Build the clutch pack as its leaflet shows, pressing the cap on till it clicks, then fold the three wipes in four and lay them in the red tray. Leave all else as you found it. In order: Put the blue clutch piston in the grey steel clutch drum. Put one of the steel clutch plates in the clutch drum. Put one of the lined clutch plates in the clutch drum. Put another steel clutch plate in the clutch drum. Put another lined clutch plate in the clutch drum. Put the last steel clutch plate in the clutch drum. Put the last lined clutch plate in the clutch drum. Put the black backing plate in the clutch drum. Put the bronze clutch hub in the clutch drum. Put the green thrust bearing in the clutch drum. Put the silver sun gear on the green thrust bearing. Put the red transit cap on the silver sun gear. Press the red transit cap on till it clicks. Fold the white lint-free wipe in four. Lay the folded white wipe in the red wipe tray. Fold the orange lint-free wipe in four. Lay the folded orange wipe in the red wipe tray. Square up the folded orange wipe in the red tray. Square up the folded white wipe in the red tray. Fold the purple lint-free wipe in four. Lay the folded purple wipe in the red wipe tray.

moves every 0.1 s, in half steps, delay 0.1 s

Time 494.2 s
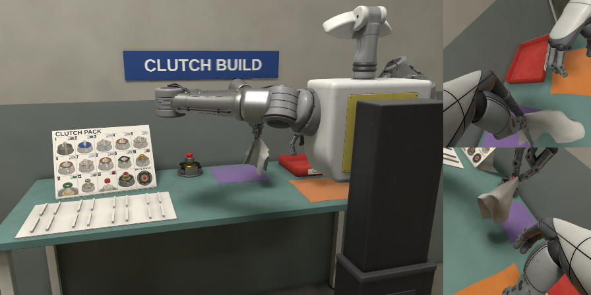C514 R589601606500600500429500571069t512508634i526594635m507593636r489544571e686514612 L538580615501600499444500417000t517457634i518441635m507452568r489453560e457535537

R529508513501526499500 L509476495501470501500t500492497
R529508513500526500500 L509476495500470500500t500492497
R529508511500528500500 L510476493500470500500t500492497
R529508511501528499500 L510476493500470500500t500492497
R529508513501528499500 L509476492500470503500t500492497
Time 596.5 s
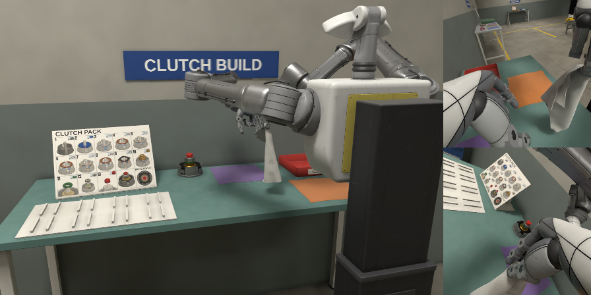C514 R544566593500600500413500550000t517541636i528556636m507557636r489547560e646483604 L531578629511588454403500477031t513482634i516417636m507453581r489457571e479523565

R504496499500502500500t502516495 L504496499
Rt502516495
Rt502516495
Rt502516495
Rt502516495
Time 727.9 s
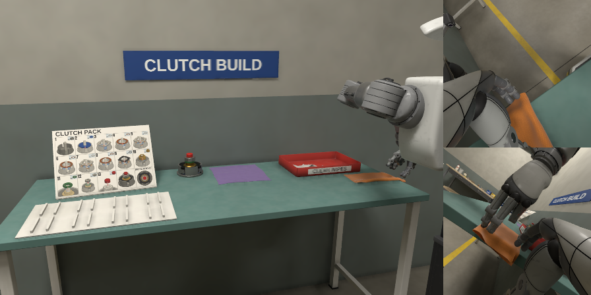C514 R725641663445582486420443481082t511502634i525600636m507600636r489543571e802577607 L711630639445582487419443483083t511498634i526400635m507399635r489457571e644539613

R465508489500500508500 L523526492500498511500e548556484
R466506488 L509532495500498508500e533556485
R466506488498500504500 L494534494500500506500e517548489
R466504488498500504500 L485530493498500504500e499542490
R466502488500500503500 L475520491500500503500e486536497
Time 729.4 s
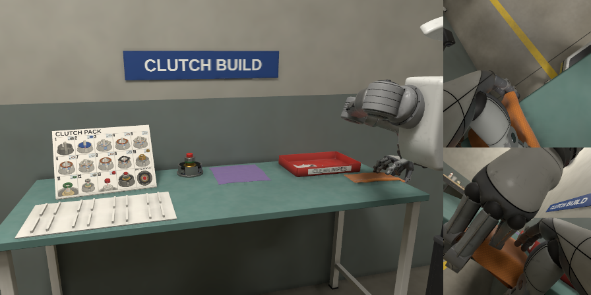C514 R702644657438577484426436481083t511502634i525600636m507600636r489543571e795586608 L707640636438577484426436482083t511498634i526400635m507399635r489457571e642554611

hold
R500498497
hold
Rt500499500i500499500m500499500 Li500502500m500502500
R501492499t500502500i500496500m500495500 L501494499t501496500i500506500m500505500
R504486499t501506500i500492500m500492500 L503488500t501493500i500509500m500509500
R506480500t502509500i500490500m500490500 L503486500t502490500i500510500m500510500
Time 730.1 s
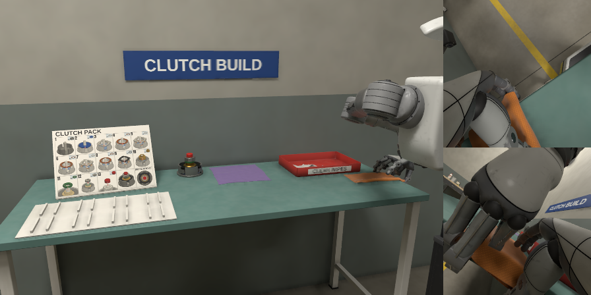C514 R702642657437576484426435481076t511504634i525596636m507596636r489543571e795585608 L708639636438577484426436482074t511495634i526405635m507404635r489457571e643553611

R504478499t501509500i500489500m500489500 L503484500t502490500i500510500m500511500
R504476499t501509500i500489500m500489500e507484507 L504484502t502490500i500511500m500511500
R504478499t501509500i500489500m500489500 L503484500t502490500i500511500m500511500
R506480500t501509500i500489500m500489500 L503486500t502490500i500511500m500511500
R504482499t502509500i500489500m500489500 L500488500t502491500i500499500m500499500
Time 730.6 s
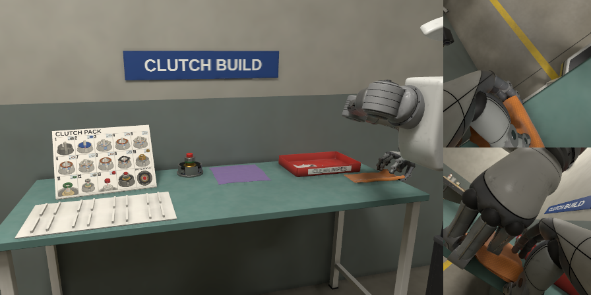C514 R704638657437576484426435481048t513516634i525580636m507580636r489543571e798582608 L709636637438577484426436482046t513481634i526419636m507418636r489457571e643552612

R504484499t502510500i500494500m500494500 L499488499t502491500
R506486500t502511500i500494500m500494500 L499488499i500498500m500500499
R506484500t500504499i500496499m500497499 L501490499t500496499i499509499m500508499r500499499
R506486500t501516495i499488497m499489496r500500498e499502499 L503492497t500501500i500502500m500501500r500499500
R504490499t500501500i500499500m500499500r500500501e497512491 L503494497t500499500i500502500m500502500
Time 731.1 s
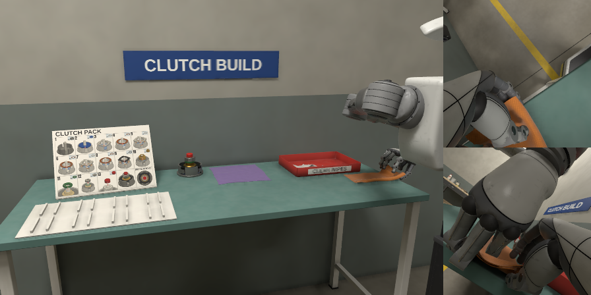C514 R705634658437576484426435481024t515529634i525569635m507569635r489543571e800580608 L709634637438577484426436482031t515470634i525424635m507422635r489457571e644551612

R504496499t500501501m500501501r500500501e494514494 L503498497i500503500m500503500
R503500500t499499501i500501501m500500501r500500501e493510498 Lt500497500i500505500m500508500
R503500500t501518494i499490497m500490496r500501497 L501500499t500497500i500505500m500505500
R504500499t500500501i500501500m500501500r500501500 L503500500i500504500m500505500
R504500499t499495502r500500501 L503500497t500495499m500503499
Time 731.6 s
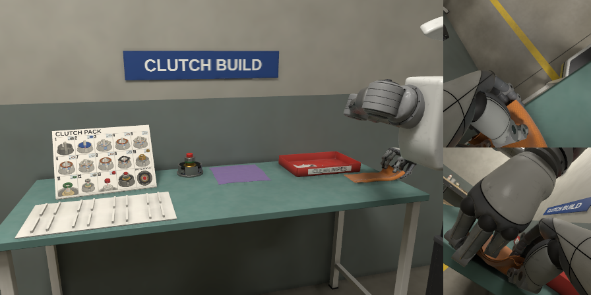C514 R707634658437576484426435481004t517542631i525562634m507562633r489544570e800582606 L710634638438577484426436482024t515468634i526428635m507428635r489456571e645550611

R504498499 L503498497t502479493i498511497m500511496r500500497
R504498499 L503500497t500500501i500502500m500502500r500501500
R506498500 L503500497t500493498i500505499m500504499r500500499
R503500500 L501500499t500490496i500507498m499506498r500500497
R503500500 L501498499t499507502i500497501m500497502r500500501
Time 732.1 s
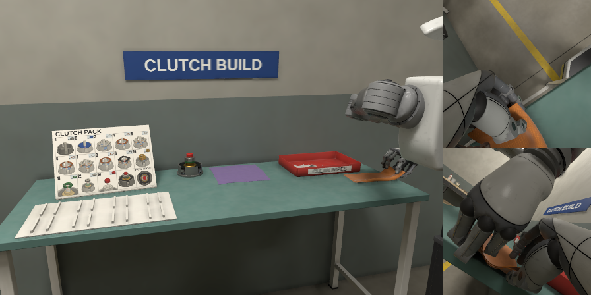C514 R709634659437576484426435481020t516532635i525569635m507568635r489544571e800582606 L712634638438577484426436482003t518455631i525437634m507436633r489456569e647551611

R501498499
L500498497t497515504i501493502
Lt499506501
Lt500501500
Li500501500
Rt501503500i500499500m500499500 Lt501496500i500502500m500503500
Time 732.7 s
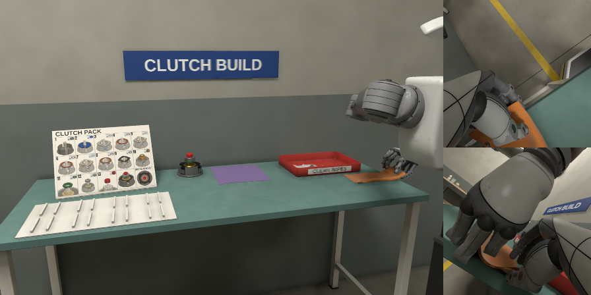C514 R709634659437576484426435481020t516532635i525569635m507568635r489544571e800582606 L712634638438577484426436482020t516467634i526431636m507431636r489457571e647551611

R499500499t501506500i500496500m500496500 L497500497t501494500i500506500m500506500
R497502497t501506500i500495500 L497502497
R496502496t501506500i500495500m500496500 L499502499t501495500i500506500m500506500
R496502496t501505500i500495500m500496500 L500502497t501495500i500506500m500506500
R497502497t501505500i500495500m500496500 Li500506500m500506500
R497502497t501505500i500495500m500496500 L500502497t501495500i500506500m500506499
